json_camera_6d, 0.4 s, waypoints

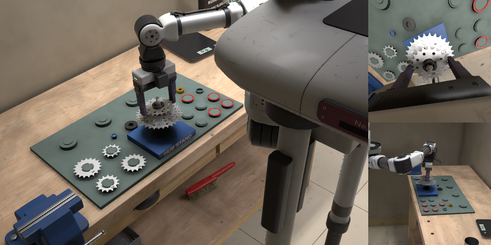R -73 -51 1217, 6 80 59, 81 -39 44, 87. Base. Camera 840, -6 -79 -62
{"arm": {"position": [-0.073, -0.051, 1.217], "rotation": [-0.583, -0.451, 0.676, 0.810, -0.388, 0.439], "gripper": 0.087}, "base": [0.000, 0.000, 0.000]}

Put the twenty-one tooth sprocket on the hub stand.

{"arm": {"position": [-0.073, -0.045, 1.222], "rotation": [-0.585, -0.476, 0.657, 0.810, -0.390, 0.438], "gripper": 0.068}, "base": [0.000, 0.000, 0.000]}
